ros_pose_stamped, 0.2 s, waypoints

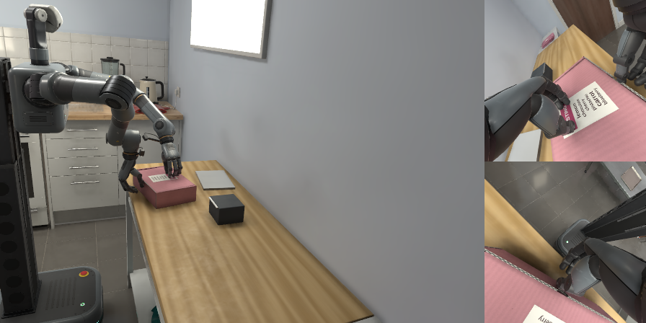R 400 -149 848, 55 9 -83, -81 -15 -56, 16, tips 17 31 123, 25 63 125, 6 63 124, -14 64 121. L 543 -109 892, 3 -3 -100, -23 97 -3, 33, tips 15 -22 123, 26 -72 125, 6 -72 124, -15 -72 121. Base. Camera 253 -1598 1478, 38 87 -32, 92 -37 9
right_pose: {position: {x: 0.4004, y: -0.1493, z: 0.8482}, orientation: {x: -0.733, y: 0.613, z: -0.191, w: 0.223}}
right_gripper: {position: 0.0161}
right_thumb: {thumb_x: 0.0169, thumb_y: 0.0306, thumb_z: 0.1235}
right_index: {index_x: 0.0250, index_y: 0.0634, index_z: 0.1245}
right_middle: {middle_x: 0.0056, middle_y: 0.0631, middle_z: 0.1245}
right_ring: {ring_x: -0.0141, ring_y: 0.0636, ring_z: 0.1207}
left_pose: {position: {x: 0.5433, y: -0.1087, z: 0.8924}, orientation: {x: -0.115, y: 0.993, z: -0.016, w: 0.013}}
left_gripper: {position: 0.0333}
left_thumb: {thumb_x: 0.0154, thumb_y: -0.0222, thumb_z: 0.1234}
left_index: {index_x: 0.0258, index_y: -0.0720, index_z: 0.1248}
left_middle: {middle_x: 0.0056, middle_y: -0.0720, middle_z: 0.1244}
left_ring: {ring_x: -0.0148, ring_y: -0.0722, ring_z: 0.1211}
base: {forward: 0.0000, left: 0.0000, turn_left: 0.000}

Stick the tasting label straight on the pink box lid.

right_pose: {position: {x: 0.4005, y: -0.1494, z: 0.8482}, orientation: {x: -0.733, y: 0.614, z: -0.191, w: 0.224}}
right_gripper: {position: 0.0158}
right_thumb: {thumb_x: 0.0169, thumb_y: 0.0307, thumb_z: 0.1234}
right_index: {index_x: 0.0249, index_y: 0.0635, index_z: 0.1245}
right_middle: {middle_x: 0.0056, middle_y: 0.0636, middle_z: 0.1247}
right_ring: {ring_x: -0.0143, ring_y: 0.0636, ring_z: 0.1207}
left_pose: {position: {x: 0.5300, y: -0.1106, z: 0.8892}, orientation: {x: -0.115, y: 0.993, z: -0.017, w: 0.012}}
left_gripper: {position: 0.0332}
left_thumb: {thumb_x: 0.0170, thumb_y: -0.0222, thumb_z: 0.1235}
left_index: {index_x: 0.0257, index_y: -0.0720, index_z: 0.1249}
left_middle: {middle_x: 0.0056, middle_y: -0.0713, middle_z: 0.1241}
left_ring: {ring_x: -0.0153, ring_y: -0.0727, ring_z: 0.1211}
base: {forward: -0.0002, left: 0.0000, turn_left: 0.000}
